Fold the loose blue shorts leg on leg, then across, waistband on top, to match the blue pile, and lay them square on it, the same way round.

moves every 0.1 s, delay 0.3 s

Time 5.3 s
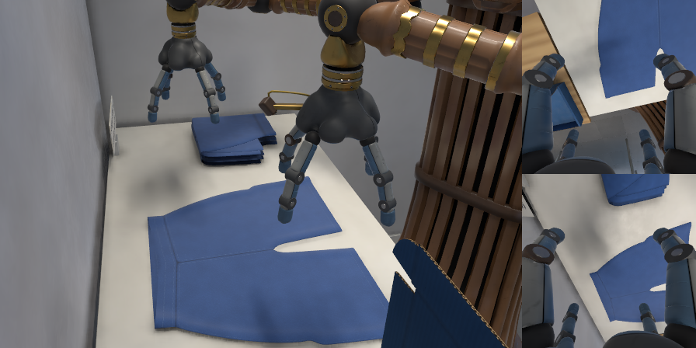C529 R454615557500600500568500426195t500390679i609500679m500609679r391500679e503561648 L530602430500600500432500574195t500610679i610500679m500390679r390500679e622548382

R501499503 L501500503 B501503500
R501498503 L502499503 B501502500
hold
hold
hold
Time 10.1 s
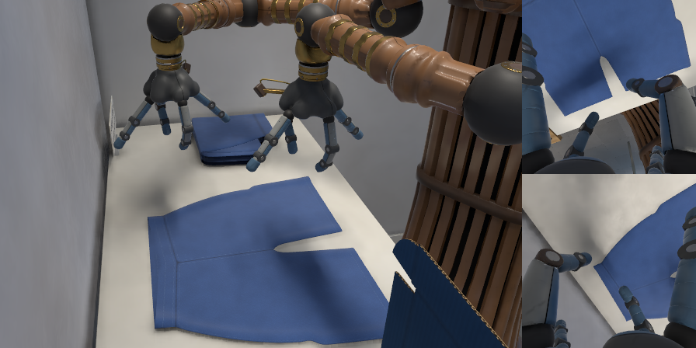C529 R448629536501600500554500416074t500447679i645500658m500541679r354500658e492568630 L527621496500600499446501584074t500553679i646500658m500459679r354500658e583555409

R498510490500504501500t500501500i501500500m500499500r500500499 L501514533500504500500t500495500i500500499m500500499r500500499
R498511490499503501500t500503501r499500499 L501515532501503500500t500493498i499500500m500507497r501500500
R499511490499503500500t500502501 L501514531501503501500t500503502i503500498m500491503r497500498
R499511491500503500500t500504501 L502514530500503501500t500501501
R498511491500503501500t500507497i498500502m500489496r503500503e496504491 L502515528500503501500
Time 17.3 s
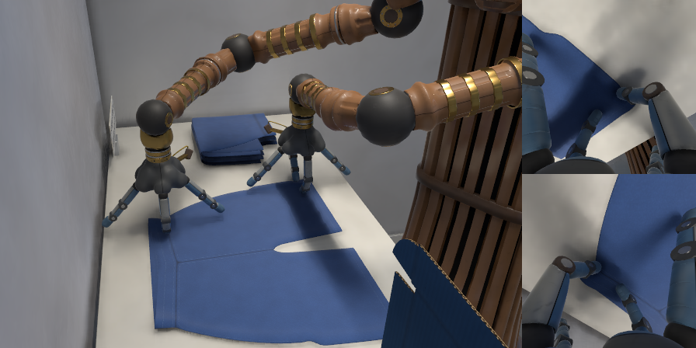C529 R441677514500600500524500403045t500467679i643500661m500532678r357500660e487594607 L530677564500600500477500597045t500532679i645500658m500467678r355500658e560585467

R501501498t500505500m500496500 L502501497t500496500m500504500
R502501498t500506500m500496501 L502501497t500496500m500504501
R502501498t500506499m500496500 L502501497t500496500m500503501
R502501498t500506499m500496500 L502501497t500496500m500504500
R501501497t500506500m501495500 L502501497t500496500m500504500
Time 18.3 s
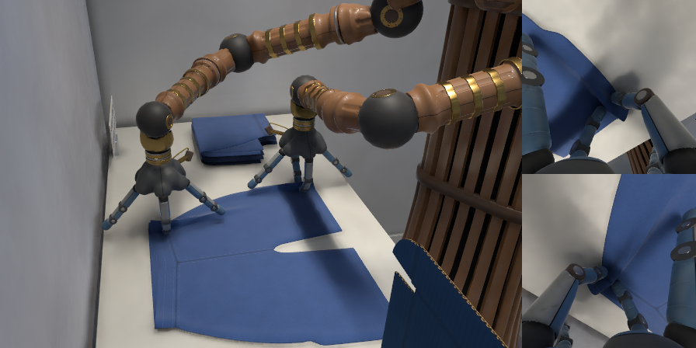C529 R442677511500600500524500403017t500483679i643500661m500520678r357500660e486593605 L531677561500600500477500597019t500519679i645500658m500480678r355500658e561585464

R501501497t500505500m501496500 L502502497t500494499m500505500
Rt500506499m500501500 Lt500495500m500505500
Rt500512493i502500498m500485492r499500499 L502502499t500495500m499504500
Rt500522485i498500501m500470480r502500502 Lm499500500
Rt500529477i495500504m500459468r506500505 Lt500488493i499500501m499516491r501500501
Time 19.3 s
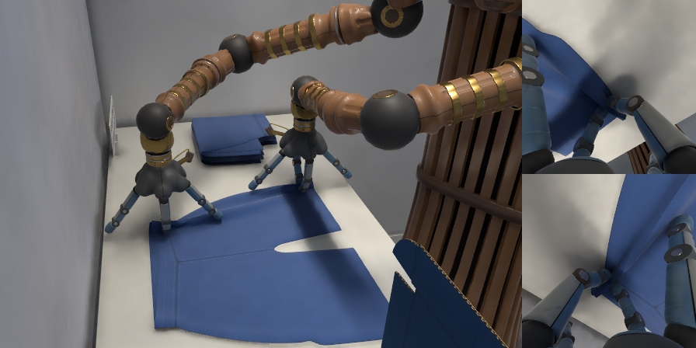C529 R442677510500600500524500403001t500491679i632500669m500512677r366500668e486594603 L531677560500600500477500597000t500509679i642500661m501489678r358500661e561584462

Ri501500499r497500498 Li492500505r507500505
Li492500505r506500504
Rr496500497 Li494500504r502500501
Li493500504r502500501
Rr497500498 Li496500502r503500502
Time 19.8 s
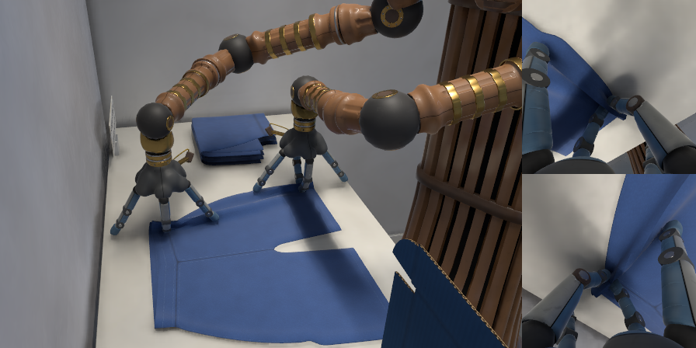C529 R442677510500600500524500403001t500491679i624500674m500512677r375500673e486594603 L531677560500600500477500597000t500509679i629500671m501489678r369500670e561584462

Li498500501r505500503
Li498500501r504500502
L502501499i497500501r501500500
R502498500 L502497499i498500501r501500501
R503494500 L502492498i498500501r503500501
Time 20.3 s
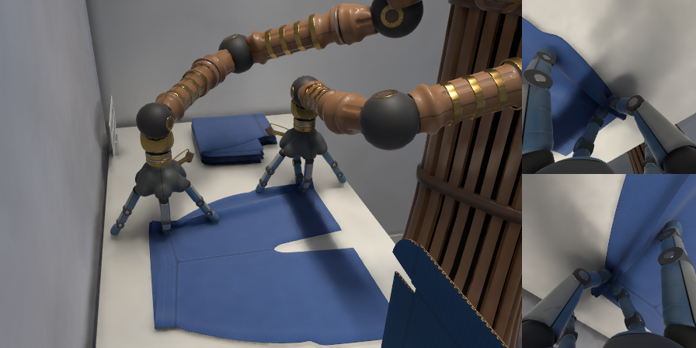C529 R442677510500600500524500403001t500491679i624500674m500512677r375500674e486594603 L531677560500600500477500597000t500509679i623500674m501489678r375500673e561584462

R503492499 L502487497i497500501r503500501
R502490498 L503485496i498500501r500500499
R502489496 L503484494i498500501r503500501
R502489495 L503483492i498500501r505500502
R502489495 L503481491i498500500r506500503
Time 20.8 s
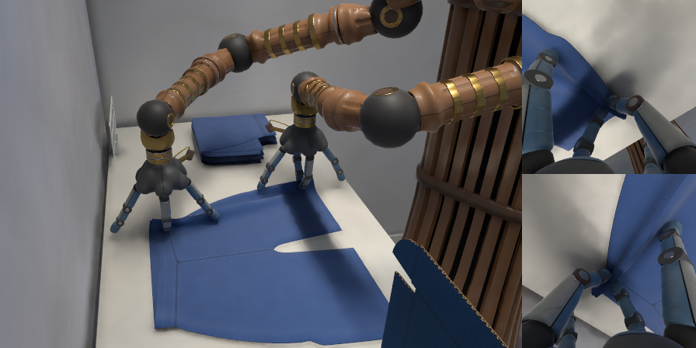C529 R443675509500600500524500403001t500491679i624500674m500512677r374500673e485593604 L531673558500600500477500597000t500509679i618500676m501489678r379500675e561583461

R502489495 L504481491
R503488494 L504481489e502495488
R503488493 L504480487
R503488492e496493494 L505480487
R503488491e496493493 L505480486
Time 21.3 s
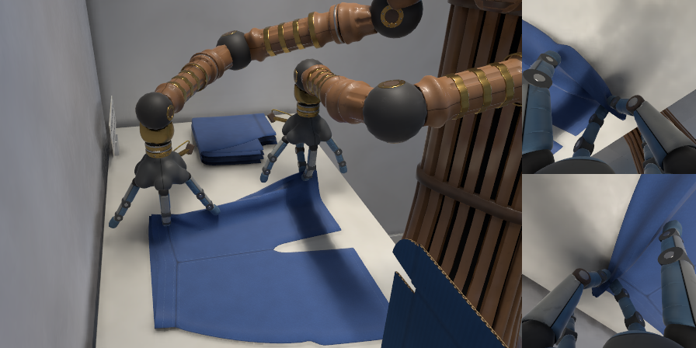C529 R443669507500600500524500403001t500491679i624500674m500512677r374500673e484591602 L532663554500600500477500597000t500509679i615500677m501489678r384500677e561577456

R503487491e496495491 L505480485
R503487491e497496493 L505480484
R504488491e497496492 L506481483
R504488490e497497491 L505481482
R504488489e496496489 L505481482
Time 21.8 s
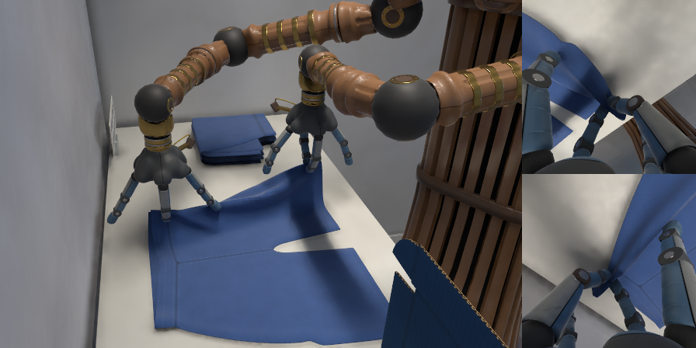C529 R444663502500600500524500403001t500491679i624500674m500512677r374500673e482587599 L534652546500600500477500597000t500509679i616500677m501489678r385500677e562572447

R504489489e496495489 L506481481
R504489489 L506481481
R504489489 L506482481
R504489489501500501500 L506483480501500500500
R503489488503501501500 L507483479503500500500
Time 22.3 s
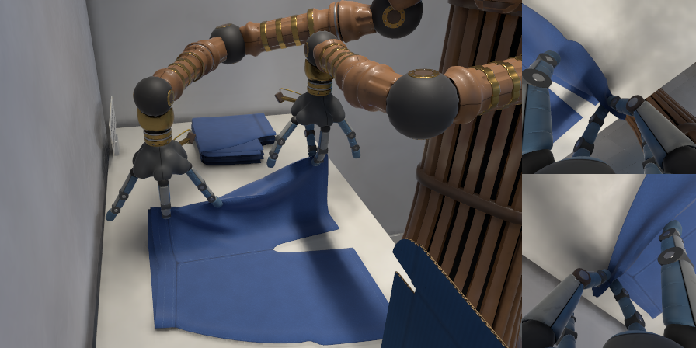C529 R446657496500600500524500403001t500491679i624500674m500512677r374500673e480584595 L536642535500600500477500597000t500509679i616500677m501489678r385500677e566567437

R504490487503500501500 L507484478503500501500
R504491487503500501500 L507485478503500501500
R505491488504500501500 L507485479503500500500
R504490488504500501500 L506485478503500500500
R504491487503500501500 L506486478503500500500
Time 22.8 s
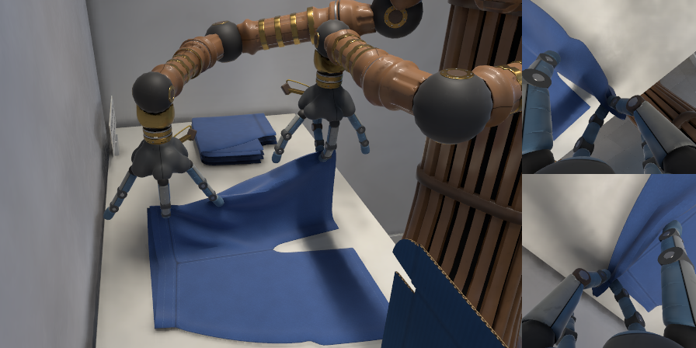C529 R447652490499600504523504403001t500491679i624500674m500512677r374500673e478581588 L539633524498600504477495597000t500509679i616500677m501489678r385500677e572562424

R505492487503500501500 L507488479503500500500
R505493488503500501500 L507489479503500501500
R504493488503500501500e498492481 L506490479503500501500
R504494488503500501500e498491480 L506491480503500500500
R504494489503499501500 L506492481502500500500
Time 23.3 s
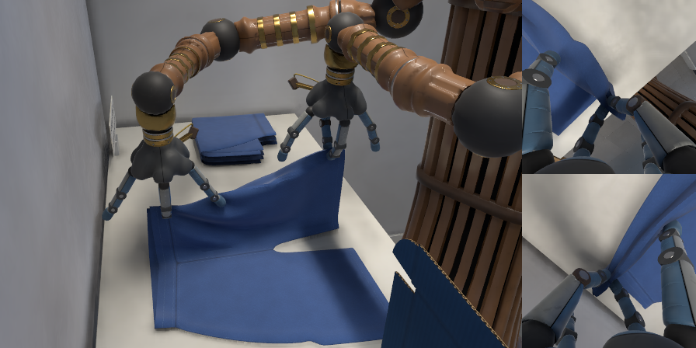C529 R449648483498599511523511403001t500491679i624500674m500512677r374500673e476577578 L542626512497599511477489597000t500509679i616500677m501489678r385500677e582561410

R503495490502500501500 L506493482502500500500
R503496491502500501500 L506494484502500500500
R504497492 L505496486
R503498493501500501500 L504497487501500500500
R502498496501500501500 L503498492
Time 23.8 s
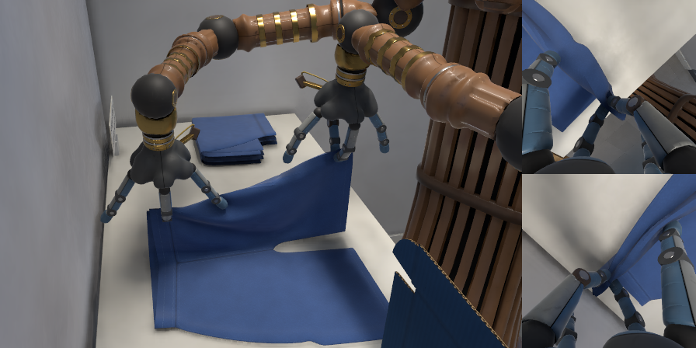C529 R450645477496599516523516404001t500491679i624500674m500511677r374500673e475573569 L545621501496599516477484596000t500509679i616500677m501489678r385500677e592561399

hold
L502499500
hold
hold
hold
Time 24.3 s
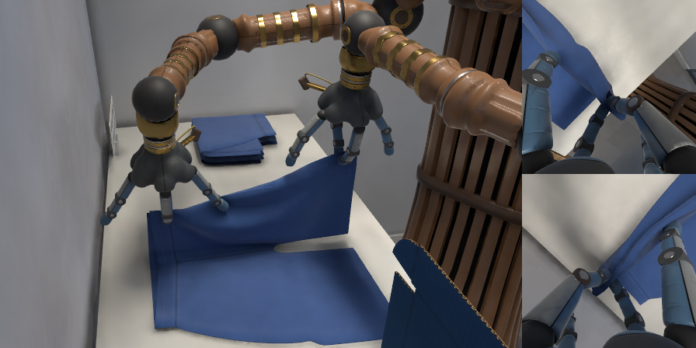C529 R451645474496598518523518404001t500490679i624500674m500511677r374500673e475572565 L546620497496598517477482596000t500509679i616500677m501489678r385500677e598562394

hold
L502500500500500501500
hold
hold
hold
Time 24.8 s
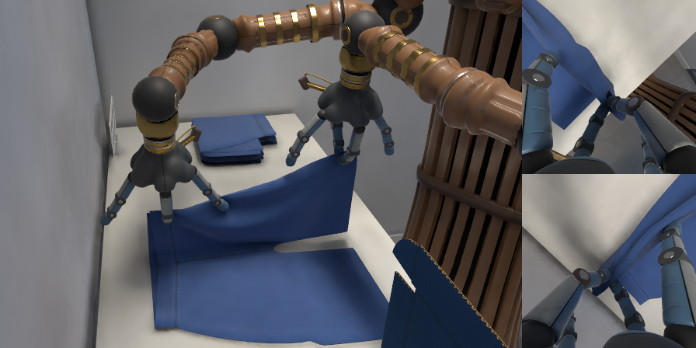C529 R451645474496598518523518404001t500490679i624500674m500511677r374500673e475573565 L546620497496598517477483596000t500509679i616500677m501489678r385500677e598562394

hold
hold
hold
hold
hold
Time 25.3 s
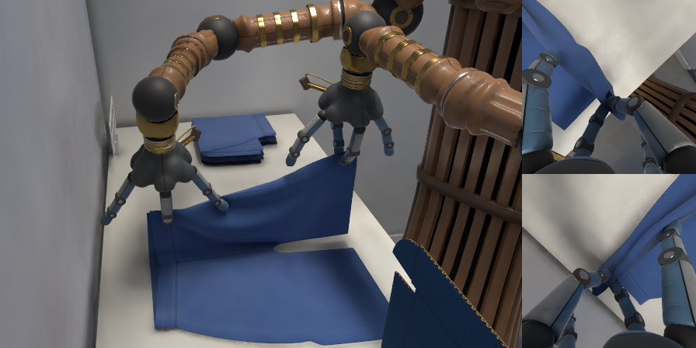C529 R451645474496598518523518404001t500490679i624500674m500511677r374500673e475573565 L546621497496598517477482596000t500509679i616500677m501489678r385500677e598562394

hold
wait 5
R501499499 L502499499501500500500
R502499497500501500500 L503499495
R503500495 L504500490501500500500
R503500493501502501500 L504502487502500501500
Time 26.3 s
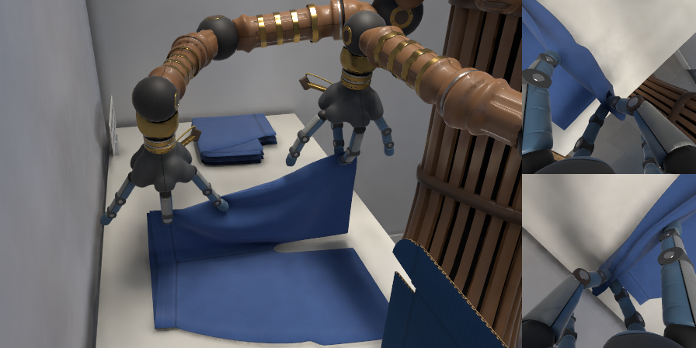C529 R451645474496598518523518404001t500490679i624500674m500511677r374500673e475573565 L546621497496598517477482596000t500509679i616500677m501489678r385500677e598562394

R503500492501503501500 L505503486502500501500
R503501491501503500500 L506504484502500500500
R504502491501502500500 L506505483503500500500
R504503491501503501500 L506507481503500501500e524515487
R504503490501503501500 L506508480502500501500e524518488
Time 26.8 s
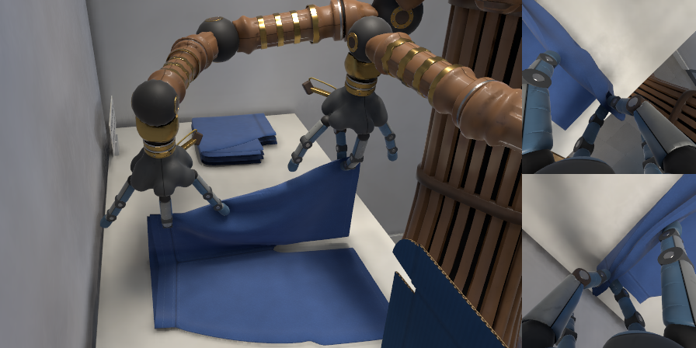C529 R451645471496598519520519404001t500490679i624500674m500511677r374500673e476573561 L547622492495598520477480595000t500509679i616500677m501489678r385500677e604564390

R504503489501503501500 L506509480503500501500e525516489
R503504489501504501500 L506509480503500501500
R504505489501504500500 L507510480503500501500
R504505490501504500500 L506511479503500501500
R505506489501504501500 L506512479503500501500
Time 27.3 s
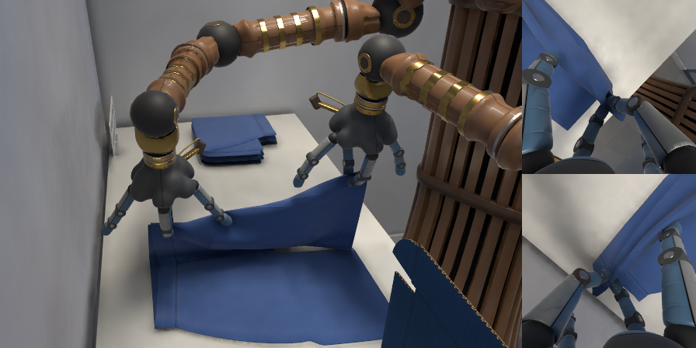C529 R453648466497598521514521403001t500490679i624500674m500511677r374500673e477574554 L549626481494597525478474594000t500509679i616500677m501489678r385500677e617571383

R504506489501504501500 L507513480503500501500
R504506489501504500500 L507513480504500501500
R503506490501505500500 L506514480504500501500
R503507490501505501500 L506515481504499500500
R503507490501504501500 L506515482503499500500
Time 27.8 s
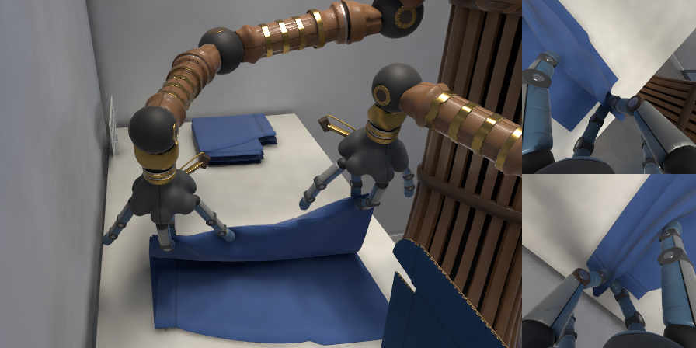C529 R454651460498597523506523403001t500490679i624500674m500511677r374500673e479576546 L552633470492595531478468592000t500509679i616500677m501489678r385500677e633579377

R504507490501504500500 L505515482503500501500
R504507491501505500500e506501480 L505515482504500501500
R504508491501504500500 L505516482504500501500
R502508492501504501500 L506517483503500501500
R503508492501505500500 L505517484503500501500
